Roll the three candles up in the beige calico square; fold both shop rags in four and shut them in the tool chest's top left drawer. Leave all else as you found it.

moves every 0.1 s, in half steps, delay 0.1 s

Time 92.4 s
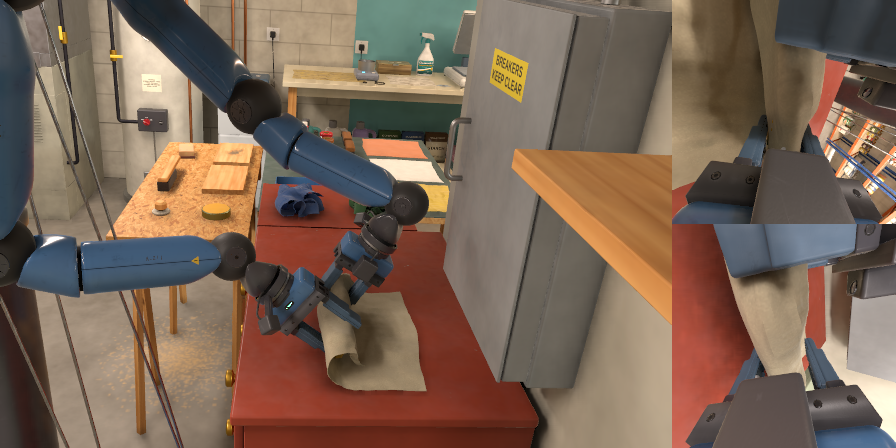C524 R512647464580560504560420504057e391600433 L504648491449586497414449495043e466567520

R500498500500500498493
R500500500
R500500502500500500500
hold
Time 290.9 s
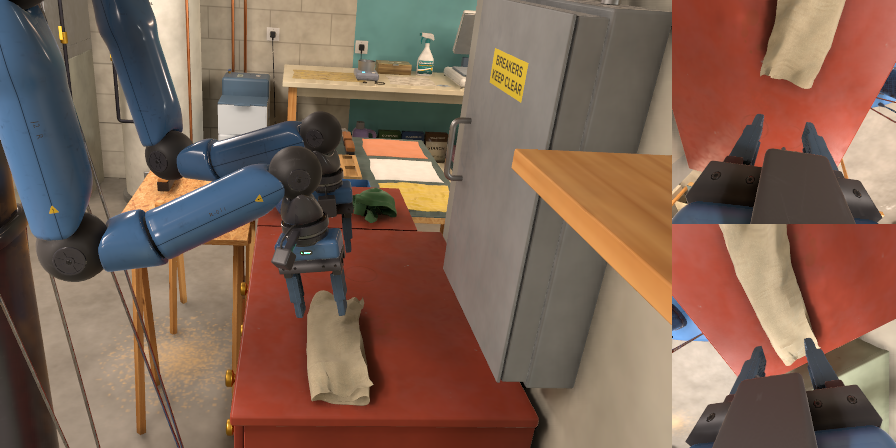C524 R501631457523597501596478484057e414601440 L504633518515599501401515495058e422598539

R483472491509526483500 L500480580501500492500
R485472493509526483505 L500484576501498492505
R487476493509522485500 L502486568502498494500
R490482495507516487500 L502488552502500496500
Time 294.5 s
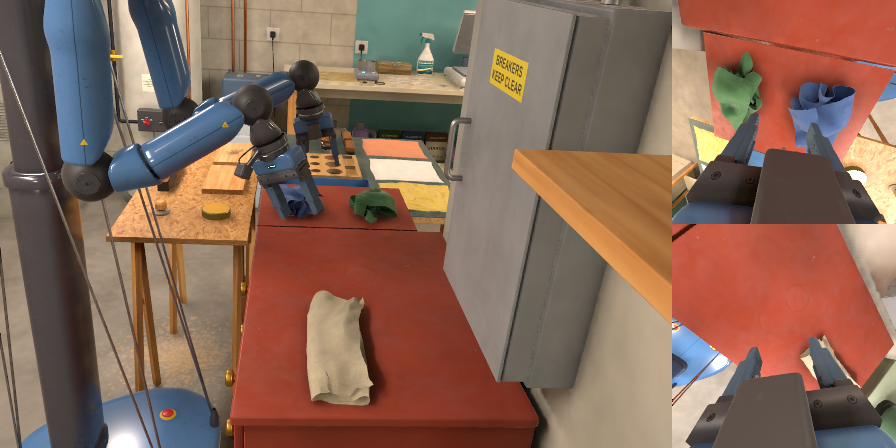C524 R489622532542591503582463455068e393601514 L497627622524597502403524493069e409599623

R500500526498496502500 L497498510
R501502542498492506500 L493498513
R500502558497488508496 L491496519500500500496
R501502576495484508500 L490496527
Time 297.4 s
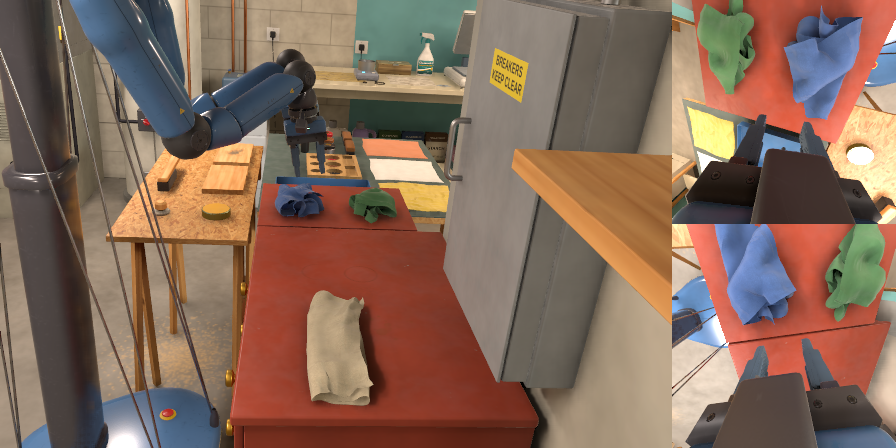C524 R490626605515599501597485520052e429589548 L487625648524597501403524495050e403600627

R506512522498466498500 L495504516
R506514522500466498500 L495504516
R507512520500466498500 L495504516
R507512520498466498503 L495504516
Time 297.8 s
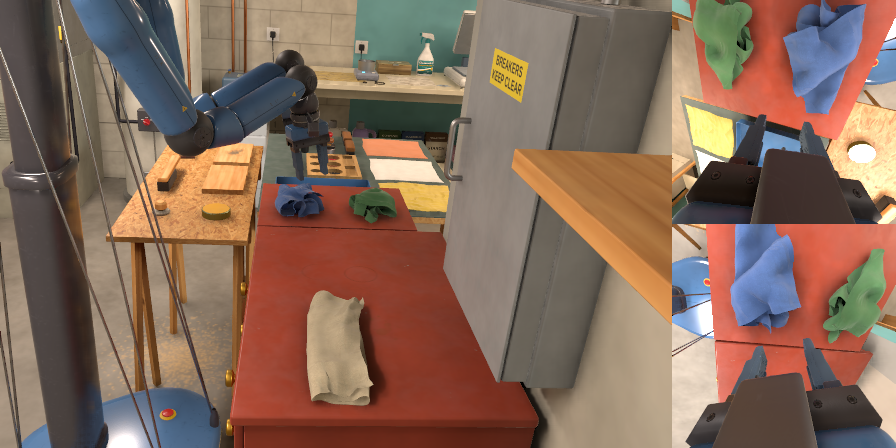C524 R492629610515599505586484548053e430588550 L486626652524597501403524495050e403600627

R506514522498466498500 L495504516
R506514522498464498500 L495506516
R506512522498464498500 L495506516
R505512520498466498503 L495504514
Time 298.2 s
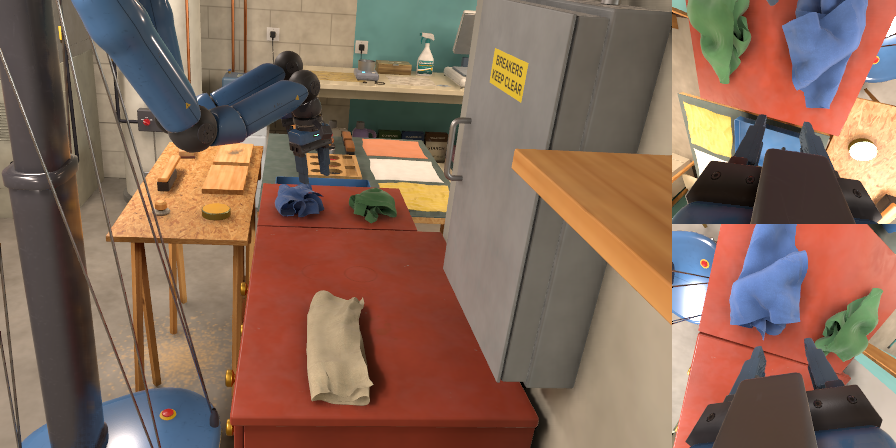C524 R493632615515599506572484567056e431587552 L485627655524597501403524495050e403600627

R503514520498466498500 L495502514
R506512522500466498500 L495504516
R506512522500466498500 L495504516
R505512520498466498500 L495504514
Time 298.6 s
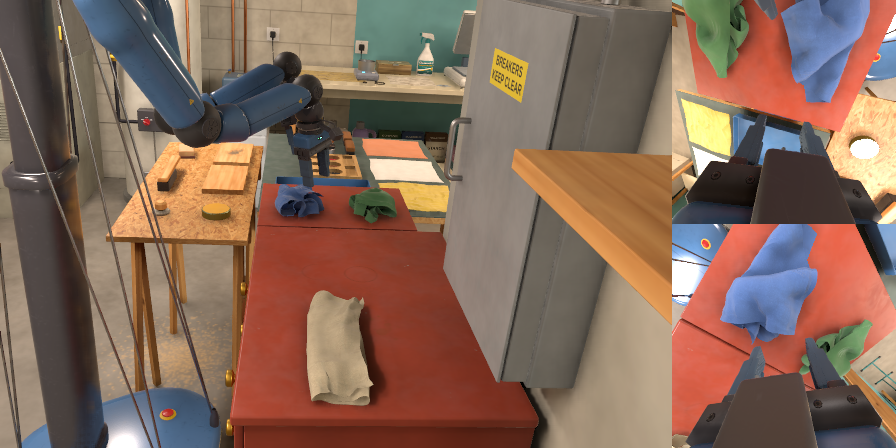C524 R494635619514599509552484584059e433585554 L484628659524597501403524495050e403600628

R503512518498470498500 L495504514
R503510516500474498503 L497504512
R503506510500482498500 L499502508
R502502506500490498500 L498500504
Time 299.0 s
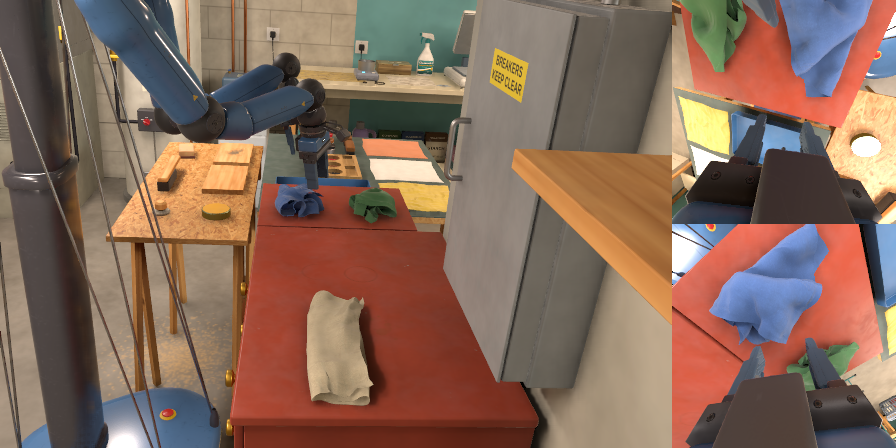C524 R495638623513598511532485594061e434583556 L484629662524597501403524495050e402600628

R500502504500494500500
R500500500500498500500
hold
hold
hold
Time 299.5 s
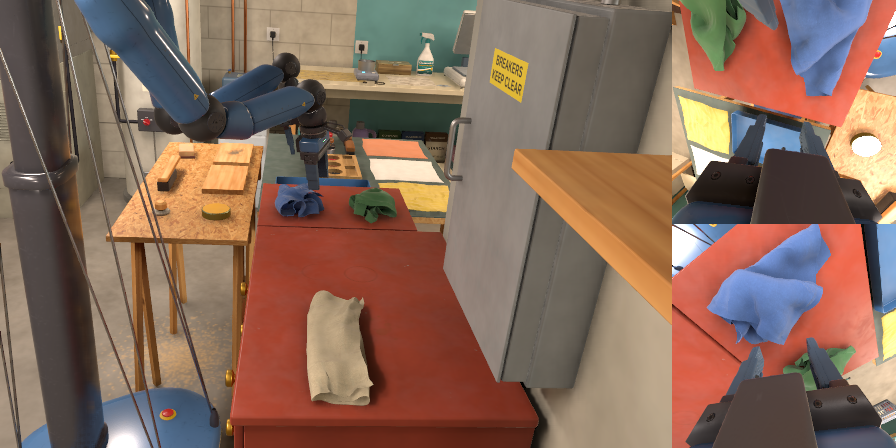C524 R496638624514598511529485595062e435582557 L483629662524597501403524495050e402600628

hold
R500502500
R500506502498502502497
R500512502496504502500
R500518502496506504500
R500524502494508504500
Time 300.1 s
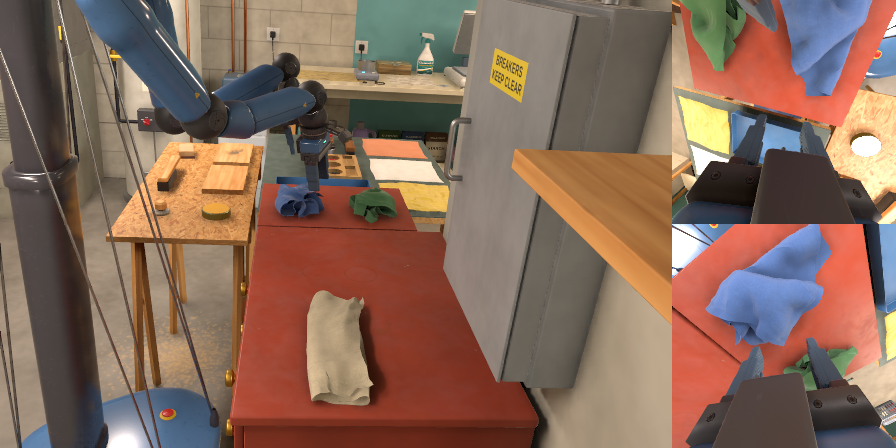C524 R496640624512599509531487594062e436581559 L483629662524597501403524495050e402600628

R500524504494508504500
R500526506494508506500
R500526504494510506497
R500522502494508504500
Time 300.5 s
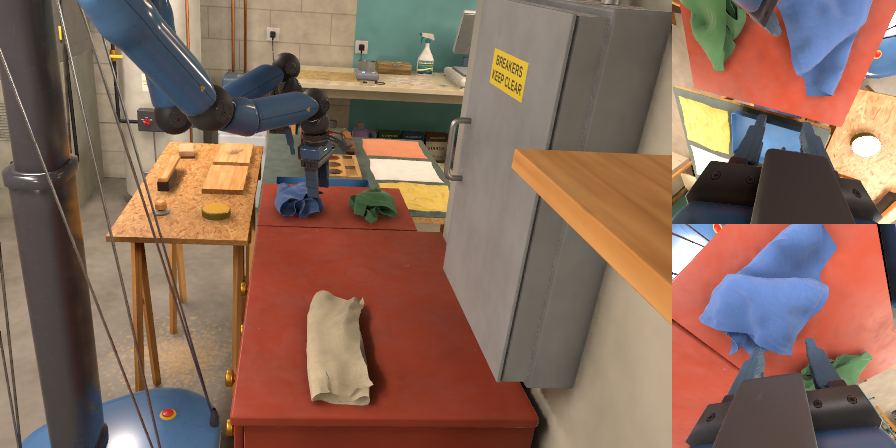C524 R496646625508600504537493592056e440576563 L483629662524597501403524495050e402600628

R500518502494506504500
R500512502
R500508500498502502500
R500504500500502500500
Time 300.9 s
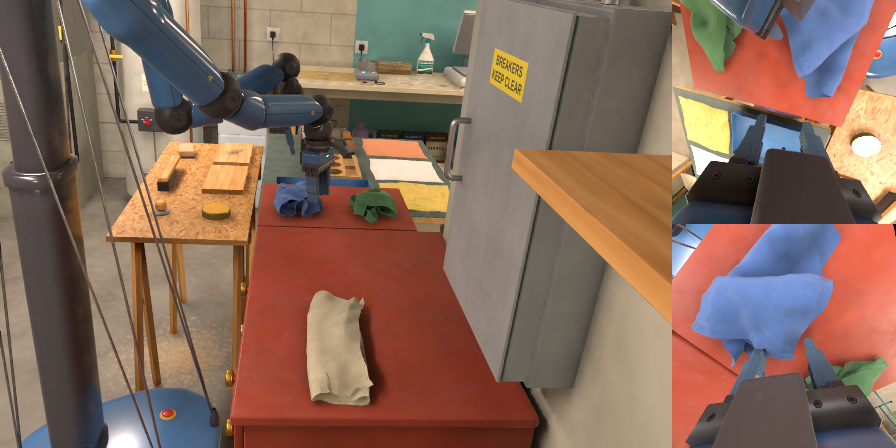C524 R496650625506600501541497591056e442572566 L483629662524597501403524495050e402600628

hold
R498500498500500500500
hold
R500500500500500500488
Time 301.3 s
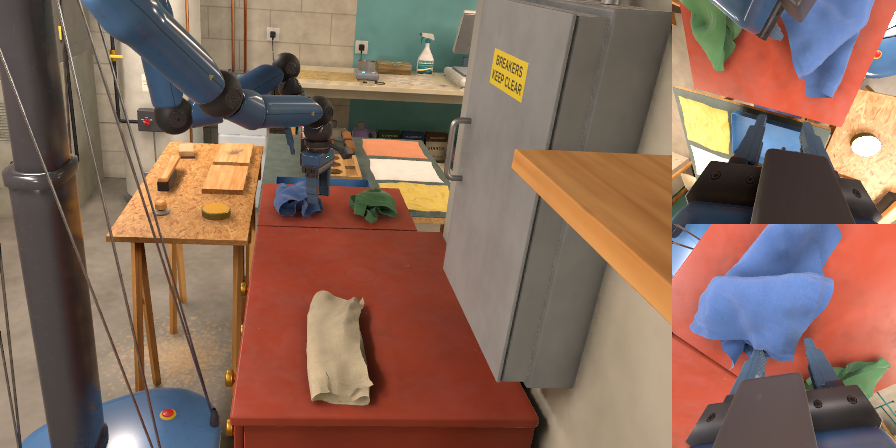C524 R496650625506600501542497591056e442572566 L483629662524597501403524495050e402600628

hold
hold
hold
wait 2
R500498500500500500490
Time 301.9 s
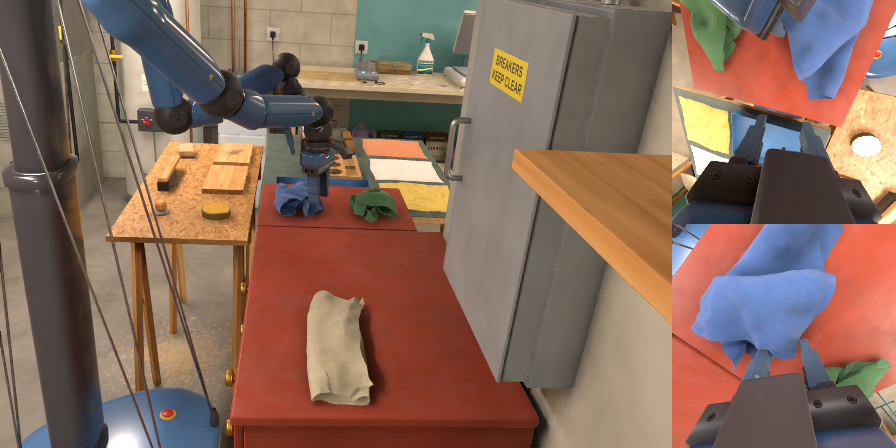C524 R496650625506600501542497591044e442572566 L483629662524597501403524495050e402600628

hold
R500500500500500500497
hold
hold
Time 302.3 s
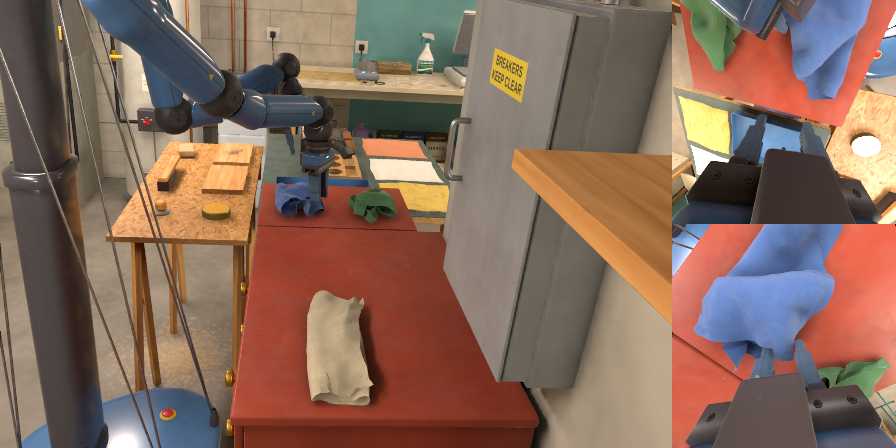C524 R496650625506600500542497591031e442572566 L483629662524597501403524495050e402600628

R500498500500500500490
hold
hold
hold
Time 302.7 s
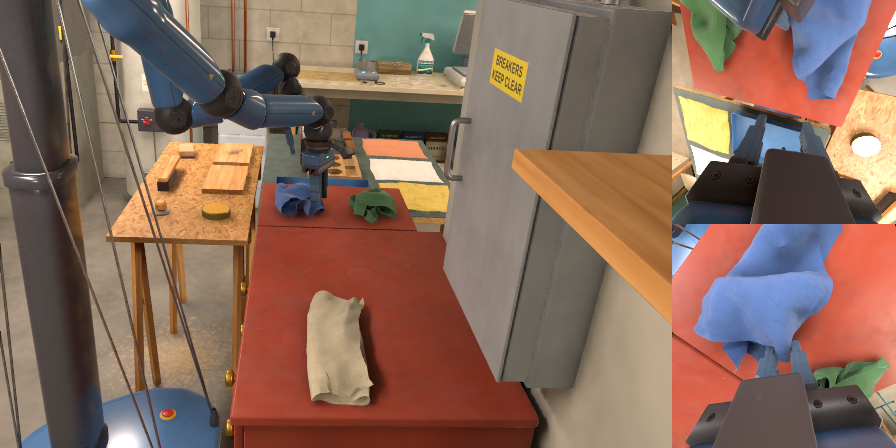C524 R496650625506600500542497591021e442572566 L483629662524597501403524495050e402600628

R498500498500500500490
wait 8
R500500500
hold
hold
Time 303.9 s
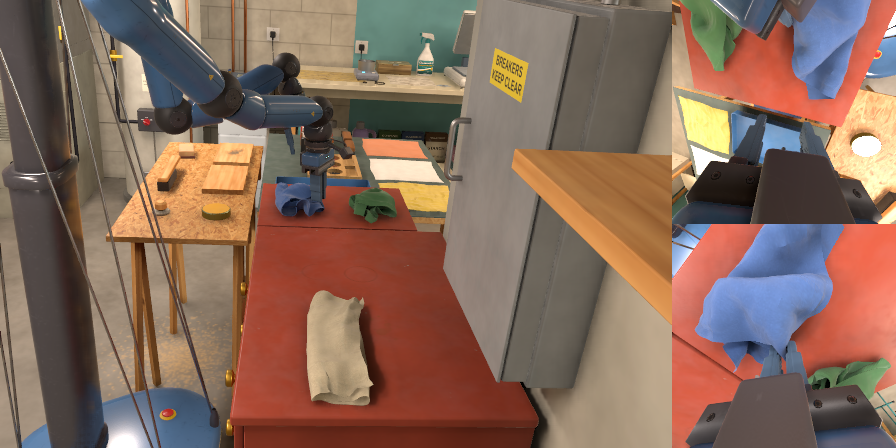C524 R496650625505600500542497591011e442572566 L483629662524597501403524495050e402600628

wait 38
R500500500500500500494
R500500500500500500494
R500498500500500500494
hold
hold
hold
hold
hold
hold
hold
hold
hold
hold
hold
hold
hold
hold
R500496498
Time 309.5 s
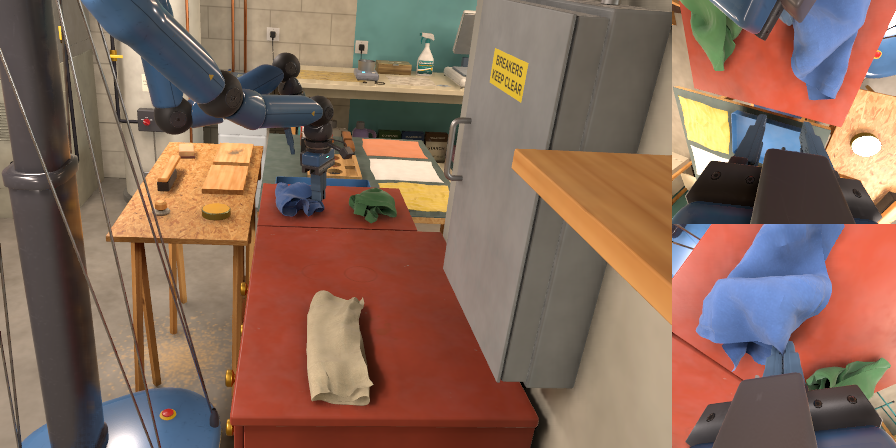C524 R496650625505600500542497591006e442572566 L483629662524597501403524495050e402600628

R502490496
R505482490
R507474485500502500500
R509470481500506498500
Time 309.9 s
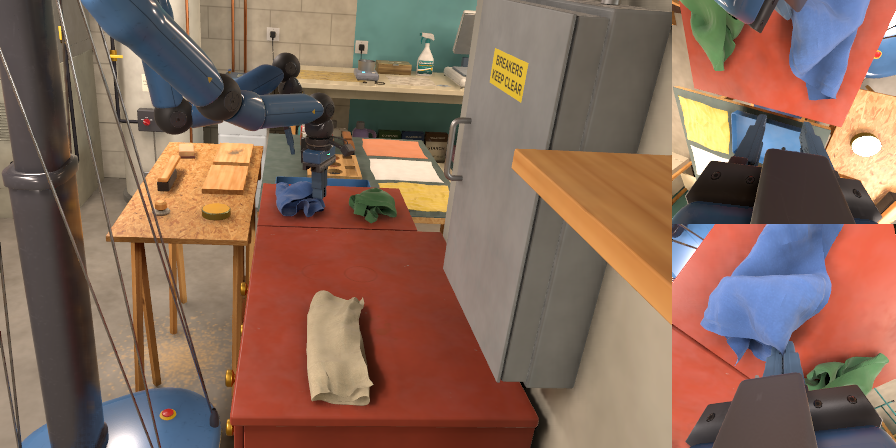C524 R497647624506600500542497591006e442573565 L483629662524597501403524495050e402600628

R508468475502512498500
R510468471502518496500
R510470469502524494500
R510472467504528494500
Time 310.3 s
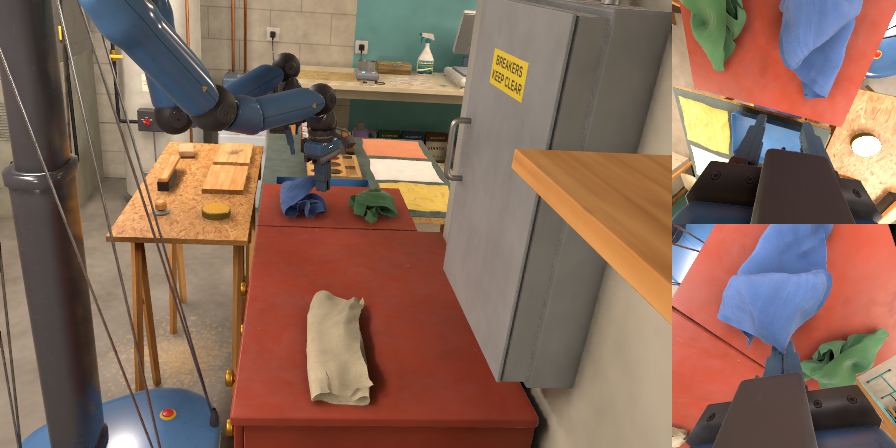C524 R499639617509600501554494584006e439579559 L483629662524597501403524495050e402600628

R510474467504528496500
R508476471502526496500
R508480475502522496500
R507486481502516496500
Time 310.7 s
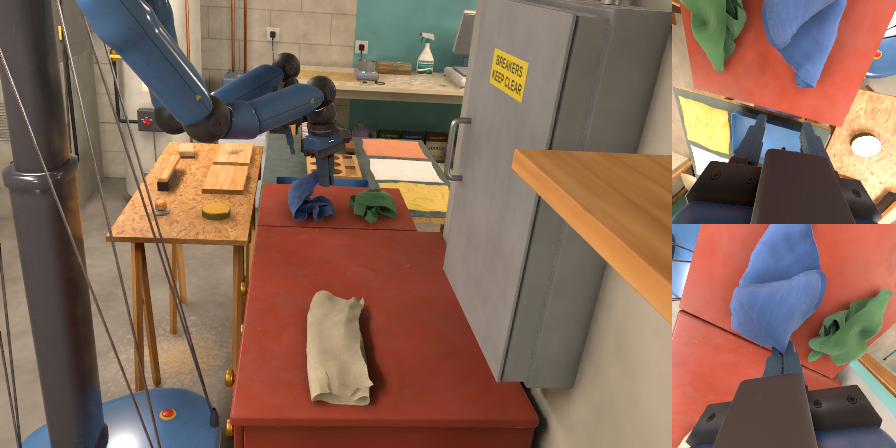C524 R501634612512599501568491573006e437582555 L483629662524597501403524495050e402600628

R503490490500510498500
R500496496
hold
R500500500500500500500
hold
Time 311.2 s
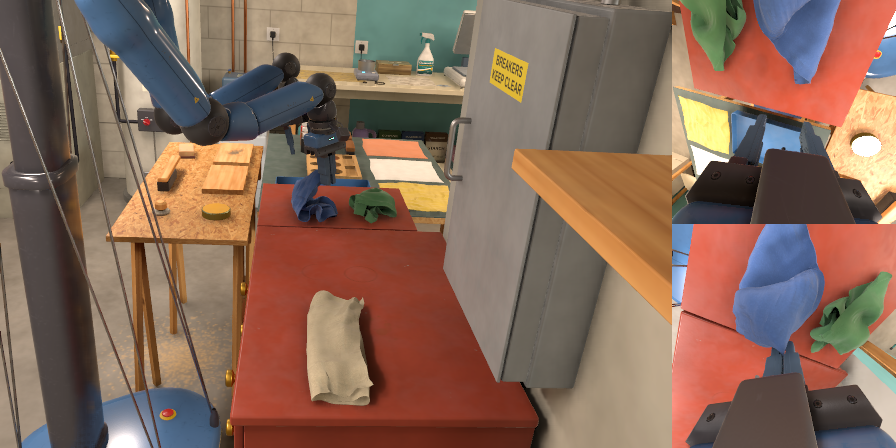C524 R502633609514599501572490569006e437583553 L483629662524597501403524495050e402600628

hold
hold
hold
L500504496500500502500
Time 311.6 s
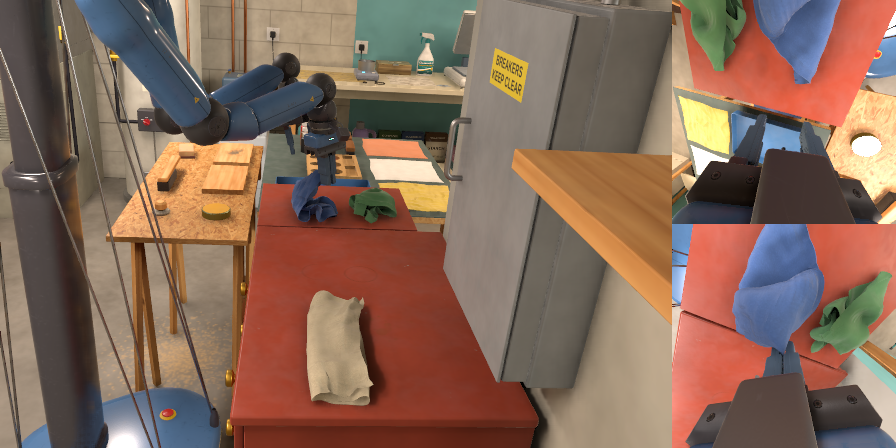C524 R502633609514599501572489568006e437583553 L483629662524597501403524495050e402600628

L501512490500500504504
L503520482500500506500
L504528474499500510507
L504538468499500512500
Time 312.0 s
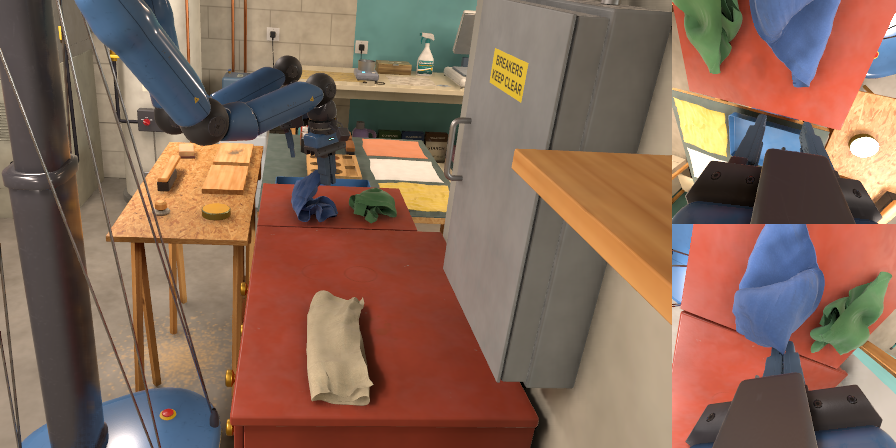C524 R502633610514599501572489568006e437583553 L484632660521598501402522495050e403600628

L506542466499500514510
L504542466499500514500
L504538470499500512500
L502536478499500510500
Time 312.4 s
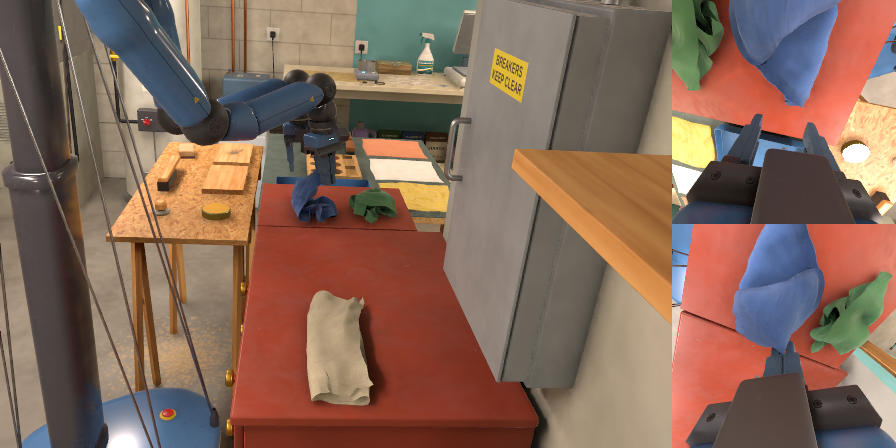C524 R502633610514599501572489568006e437583553 L485641653511599500401511495060e405600627

L501532484501500508500
L499528490500500506500
L500526496498500504500
L500526498498500504500
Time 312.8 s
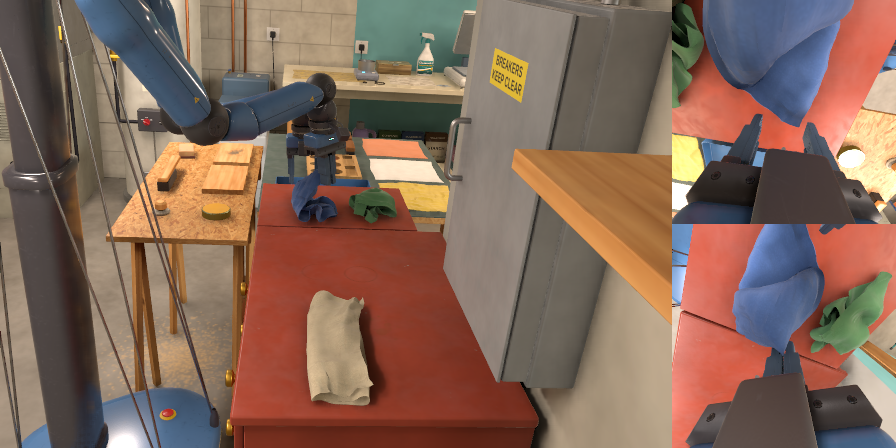C524 R502633610514599501572489568006e437583553 L485649649504600500400504495060e407600627

L498526498500500504500
L498524498500500504500
L500520498
L500512498500500502500
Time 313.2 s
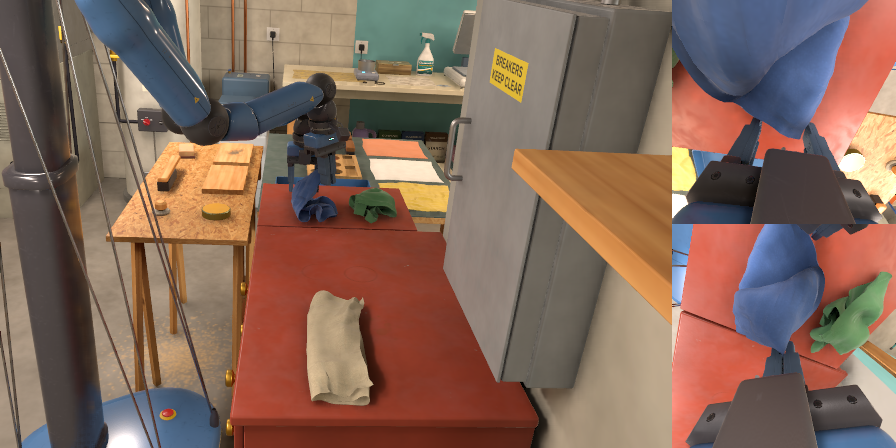C524 R502633610514599501572489568006e437583553 L485654649501600500400501495060e408600627

L500508498
hold
L500500500
hold
